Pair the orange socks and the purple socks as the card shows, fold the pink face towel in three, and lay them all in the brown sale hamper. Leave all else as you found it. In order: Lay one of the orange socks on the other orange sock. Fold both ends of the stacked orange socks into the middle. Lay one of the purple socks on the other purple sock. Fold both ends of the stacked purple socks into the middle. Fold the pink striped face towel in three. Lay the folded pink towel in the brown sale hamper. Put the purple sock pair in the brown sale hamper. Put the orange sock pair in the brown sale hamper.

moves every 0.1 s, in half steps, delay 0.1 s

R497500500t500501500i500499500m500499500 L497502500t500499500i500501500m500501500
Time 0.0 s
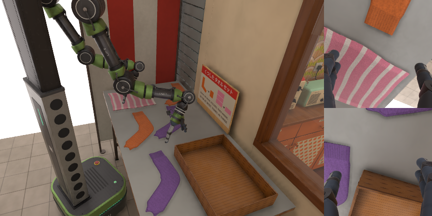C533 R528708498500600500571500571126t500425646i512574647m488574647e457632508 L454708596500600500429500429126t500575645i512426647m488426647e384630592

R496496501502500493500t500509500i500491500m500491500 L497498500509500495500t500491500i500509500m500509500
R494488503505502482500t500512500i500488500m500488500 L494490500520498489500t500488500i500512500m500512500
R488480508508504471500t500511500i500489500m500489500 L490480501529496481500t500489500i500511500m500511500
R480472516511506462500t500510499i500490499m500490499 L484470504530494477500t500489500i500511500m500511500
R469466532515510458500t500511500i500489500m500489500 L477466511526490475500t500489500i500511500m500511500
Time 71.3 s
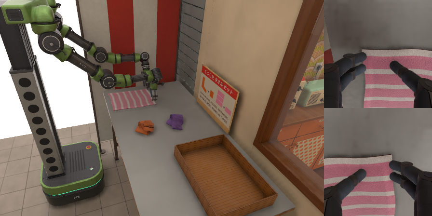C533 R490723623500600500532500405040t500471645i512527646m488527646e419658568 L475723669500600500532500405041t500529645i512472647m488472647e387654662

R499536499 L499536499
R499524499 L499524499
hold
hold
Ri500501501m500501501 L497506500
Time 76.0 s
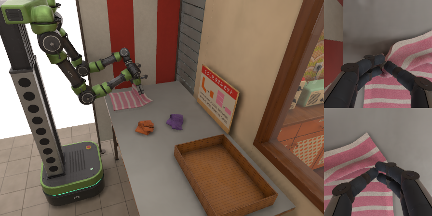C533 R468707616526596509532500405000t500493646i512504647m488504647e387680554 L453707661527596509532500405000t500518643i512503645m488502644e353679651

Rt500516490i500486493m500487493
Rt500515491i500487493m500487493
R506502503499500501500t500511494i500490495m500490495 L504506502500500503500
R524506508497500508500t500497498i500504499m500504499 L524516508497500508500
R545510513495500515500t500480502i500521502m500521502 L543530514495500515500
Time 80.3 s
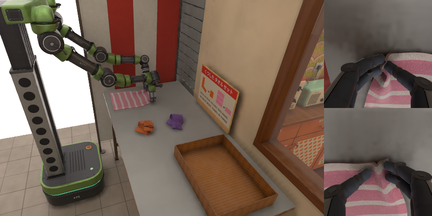C533 R488729629501600500532500405021t500481645i512517646m488519646e419657572 L474727668500600500531500405000t500518643i512503645m488501644e388654662

R494506503t500503501i500496501m500497501
R494506503t500503501i500495500m500497501
R496506504t500504501i500494500m500496501
Rt500505500i500494500m500495500
Rt500505500i500494500m500495500
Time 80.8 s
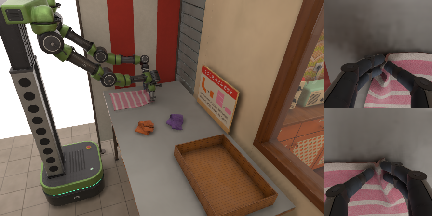C533 R487729630501600500532500405011t500485646i512512647m488515647e418657572 L474727668500600500531500405000t500518643i512503645m488501644e388654662

Rt500506500i500494500m500494500
Rt500506500i500493500
Rt500501499i500493499m500494499
Ri500497499m500493500
R493504496501500499500m500493499 L494496497500500497500
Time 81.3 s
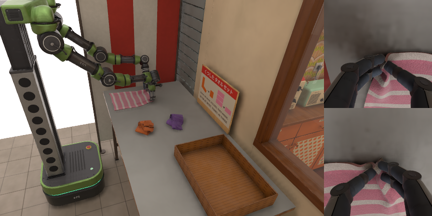C533 R487729630501600500532500405005t500488647i512508648m488511647e419657572 L474727668500600500531500405000t500518643i512503645m488501644e388654662

R482494492502500496500m500493499 L486488494502500496500
R469480488503500492500m500492499 L472474488503500489500
R454462480505500487500t500511495i500490495m500491495 L457460483505500485500
R440442474506500480500t500522489i500481491m500484491 L440446474506500480500
R426428468509500475500t500530482i500475486m500478486 L426432468508500476500
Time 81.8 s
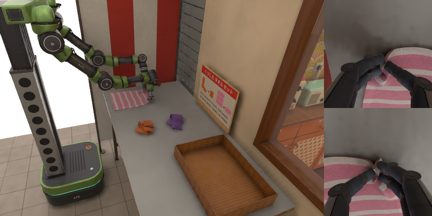C533 R484726629504600501532500405001t500487646i512506647m488504647e412664569 L472724667505600501531500405000t500518643i512503645m488501644e380662659

R417418465509500472500t500528483i500477487 L416424464509500472500
R410412464509500469500t500527484 L410418464511500471500
R409410462509500469500 L409416462511500471500
R409410462509500469500m500479488 L409416462511500471500
R409412462511500471500 L409418462509500469500
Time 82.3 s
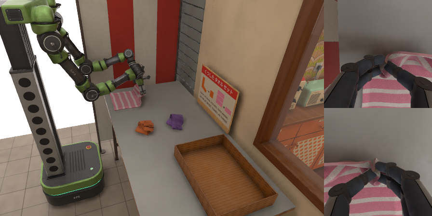C533 R469710623524597508532500405000t500489644i512504646m488504646e390679558 L456708660523597508532500405000t500518643i512503645m488502644e357678652

R411412461509500469500 L409418462509500469500
R412414462509500469500 L412418462509500469500
R413416464508500471500 L416420464511500471500
R420422468509500475500 L422426467509500472500
R431432471508500476500 L431436471508500476500
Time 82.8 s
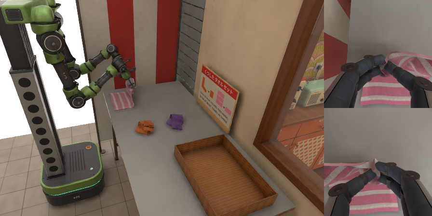C533 R452692615544589515532500405000t500489644i512504646m488503646e371685547 L439691653544589514532500405000t500518643i512503645m488502644e336684646

R450450479506500483500 L447452479506500483500
R471472486
R486490494502500496500 L487490495502500496500
hold
L500500500
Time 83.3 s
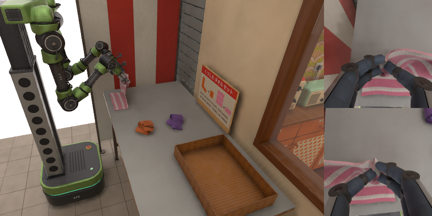C533 R442682611553583518532500405000t500489644i512504646m488503646e362686542 L430682649553583518532500405000t500518643i512503645m488502644e325686643

hold
hold
hold
L499502499
hold
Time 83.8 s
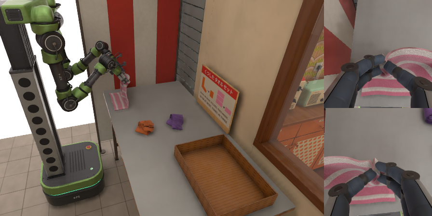C533 R442682611554582518532500405000t500489644i512504646m488503646e362686541 L430682649554583518532500405000t500518643i512503645m488502644e325686643

hold
R483514494 L482516495
R464532488500500503500 L462534489500500503500
R440554477497500506500 L438554481498500507500
R423568471498500507500 L420568477497500508500
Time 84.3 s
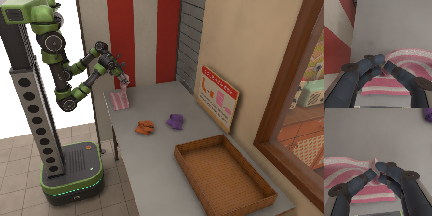C533 R440684611553583518532500405000t500489644i512504646m488503646e360686540 L428684648553583518532500405000t500518643i512503645m488502644e322686643

R412578468497500508500 L412576474497500508500
R409582468498500510500 L407580472497500508500
R410584469497500511500 L410584472497500511500
R417586471497500514500 L416588475495500513500
R455584485492500524500 L454584486494500522500
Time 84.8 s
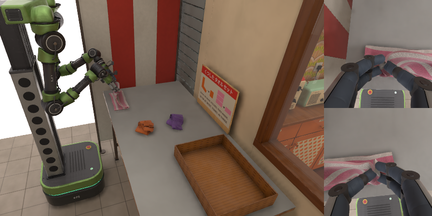C533 R424698605548586516532500405000t500489644i512504646m488503646e344684525 L411698643548586516532500405000t500518643i512503645m488502644e300684639

R503578500489500532500 L501580501489500532500
R548570515486500541500 L548570515486500541500
R572566523485500545500 L571566526483500546500
R579560525486500546500 L577558526483502546500
R576554525487500545500 L576554525483502543500
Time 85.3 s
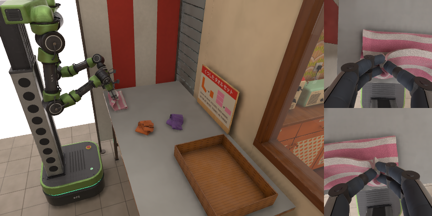C533 R423714604529595510532500405000t500489644i512504646m488503646e348685530 L410714643529595510532500405000t500518643i512503645m488502644e307685640

R564548522493500539500 L565548519482502536500
R553544521499500534500 L553546513481500526500
R536540518508498526500 L538542505480500516500
R521536516514498520500 L527536499477500508500
R510528510514500512500 L514526498483500502500
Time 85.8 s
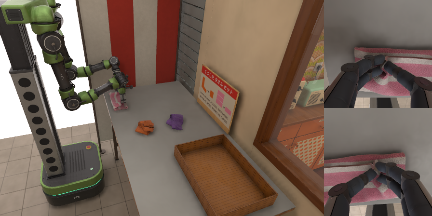C533 R435724609503600505532504405000t500489644i512504646m488503646e368685544 L422724646506600498531496405000t500518643i512503645m488502644e332685645

hold
L501508499496500498500
hold
hold
hold
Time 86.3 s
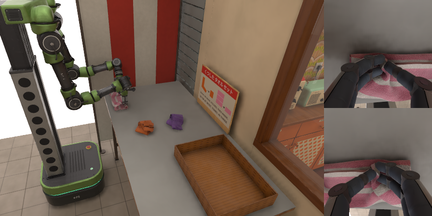C533 R437727611496599512531512406000t500489644i512504646m488503646e370685545 L425727646504599489531488406000t500518643i512503645m488502644e334685646

hold
R500504494t500521488i500484491m500485491 L498502504t500481491i500512492m500510493
R503502492t500501498i500505499m500506499 L498500510t500497498i500489500m500489500
R505502487t500478501i500522501m500522501 L498500513t500516502i500468503m500467503
R506500486t500471501i500528501m500528501 L498498516t500522503i500463503m500461503
R506498483t500468501i500530500m500532501 L497498514t500525503i500467502m500462502
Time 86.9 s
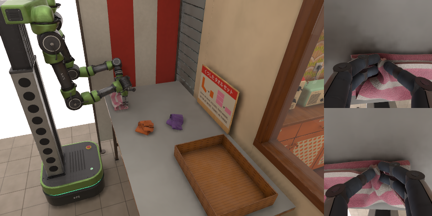C533 R437727610496599512531512406014t500481644i512513646m488512645e370685545 L424727647504599489532488406018t500523644i512488646m488487646e334685646

R506498483t500484500i500530498m500532499 L495498515m500474499
R507498485t500495500i500524497m500524498 L497498517t500505500i500488499m500481498
R507498485t500501501i500513499m500517498 L497498517t500499500i500495500
R507498485i500499501m500505500 L497498517t500499500i500501500m500496500
R506496486t500508499i500487501m500488501 L497496514t500494499i500508499m500509501
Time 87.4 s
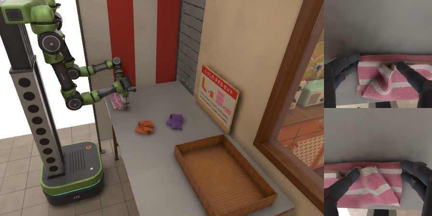C533 R439727606496599512531512406071t500460645i512547645m488549645e370685545 L424726651504599489531488406067t500541646i512461647m488453645e335685647

R502488490t500518497i500479500m500477500 L495488510t500488498i500513498m500516500
R499480493t500527492i500475496m500471497 L494480505503500500500t500482496i500516497m500520499
R490470493t500521494i500481497m500478497 L489470500504500502500t500487498
R482462490t500510498i500488499m500487499 L480462497506500503500i500507500m500509500
R468454484t500500502i500496501m500495501 L466454493t500514503i500486502m500491502
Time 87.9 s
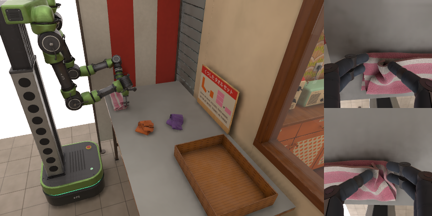C533 R439723604496599512531512406019t500485639i512520643m488521643e370685544 L423723652504599490532489406033t500524643i512477644m488472645e335685647

R457450478501500501500t500496504i500499502m500499502 L451450492
R447452473t500486505i500509503m500509503 L441452490496500498500
R447460473504500502500t500479504i500518502m500518502 L441458490492500497500
R461474479t500480502i500518501m500519501 L455474493492500497500
R478488488m500513500
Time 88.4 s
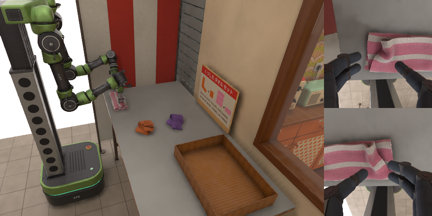C533 R430713600496599513531514406042t500470645i512528646m488528647e364686542 L413713651504599489532488406059t500539646i512463646m488462647e329685645

hold
Ri500503500
hold
hold
R500520497t500501500i500499500m500499500 L503520494511502503500t500499500i500501500m500501500
R502540493t500509499i500493500m500494500 L506540489518502505500t500491499i500506500m500507499
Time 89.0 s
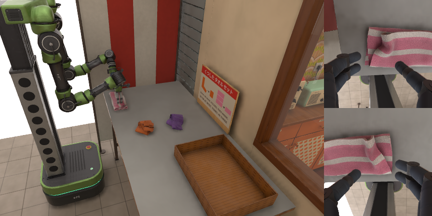C533 R429712599496599514531514406060t500461645i512538646m488537646e362686540 L411712650505599487531486406060t500539646i512463646m488462647e326686645

R503560492t500503500i500497500m500497500 L507558487t500497500i500503500m500504500
R502566493t500508499i500494499m500494499 L505566490504500502500t500492498i500506499m500506499
R500562497500502500500t500517496i500486497m500486497 L502562496493500498500t500483496i500514498m500514498
R499554499t500504500i500497500m500497500 L499556499489500497500t500500501i500501500m500501500
R499546499t500495501i500502501m500503501 L500546500489500497500m500498501
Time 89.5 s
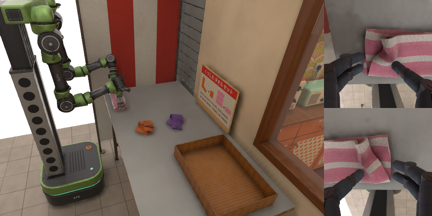C533 R429722598496599514531514406043t500470644i512531645m488530645e360686539 L413722649502600493531493405043t500530644i512469646m488469646e325686644

R499536499i500507502m500507502 L499536499490500495500t500510502m500493501
R499524499 L500524500
hold
Li500498501
R500506500t500499501 L499508499i500497501m500497501
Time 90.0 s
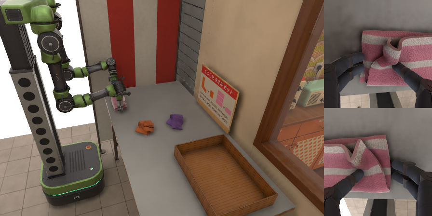C533 R429729598496599514530514406049t500467645i512532647m488532647e359686539 L413728649505599487531486406047t500533645i512469646m488469646e324686644

Lt500501500
Li500496501m500496501
Ri500502500m500502500
Rt500499500 Lm500495501
Rt500501500i500499500m500499500 Lt500499500i500500501m500499501
R499506501t500505500i500496501m500496501 L500508497t500496500i500504500m500503501
R498506504 Lt500495500i500505500m500504501
Rt500505500i500495501m500496501 L500508494i500506500
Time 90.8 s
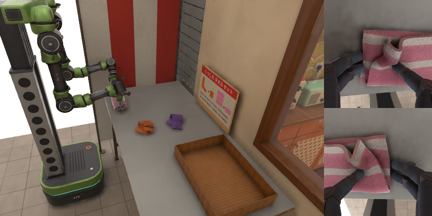C533 R429729598496599513530514406048t500467646i512532646m488532646e359686539 L413728649505599487531487406048t500533645i512466647m488469646e324686644

Rt500506500i500495500m500495500 Lt500495500i500505500m500504501
R499506501t500506500i500494500m500495500 Lt500495500i500505500m500504501
Rt500506500i500494500m500494500 L499506499499500501500i500505500m500504501
Rt500506500i500494500m500495500 Lt500495500i500505500m500504501
Rt500506500i500494500m500495500 Lt500495500i500505500m500504500
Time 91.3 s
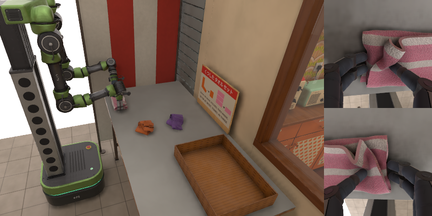C533 R429729599496599514531514406035t500473646i512524647m488525647e359686539 L413728648505599487530486406035t500527645i512474647m488476646e324686644

Rt500501499i500494500m500495500 Lt500495500i500505500m500504500
Ri500494500m500495500 Lt500495500i500506500m500504500
Ri500494500m500495500 Lt500494500i500506500m500504501
Ri500494500m500494500 Lt500499500i500506500m500504501
Rt500501500i500493499m500494500 Li500506499m500504500
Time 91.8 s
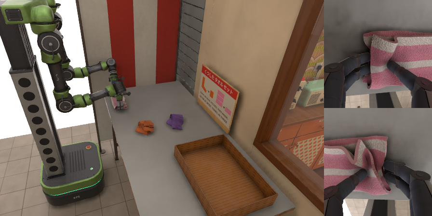C533 R429729599496599514530515406029t500473646i512517647m488519647e359686539 L413728648504599487530486406027t500525646i512480647m488480646e324686644

Ri500493499m500494500 Lt500500499i500506500m500505500
Ri500494500m500494500 Li500506500m500506500
Ri500494500m500494500 Li500506500
Ri500494500m500494500 Li500506500m500505500
Ri500493499m500494499 Li500507499m500506500
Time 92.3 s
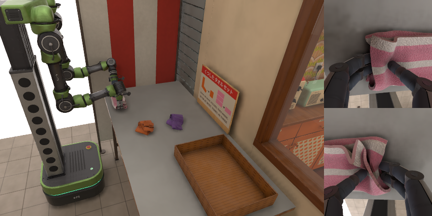C533 R429729598496599514530515406021t500472646i512509647m488511647e359686539 L413728648504599487531486406022t500526646i512488647m488487647e324686644

Ri500493499m500493499 Lt500499500i500507499m500506500
Rt500501500i500494499m500494499 Li500507499m500506500
R501492499497500497500m500494500 L501494499503500497500i500506500m500506500
R506476497499500493500i500498499 L504478496506500495500i500506500m500506500
R517454492499500487500t500514496i500490495m500491495 L516456491509498492500t500499500i500506499m500506499
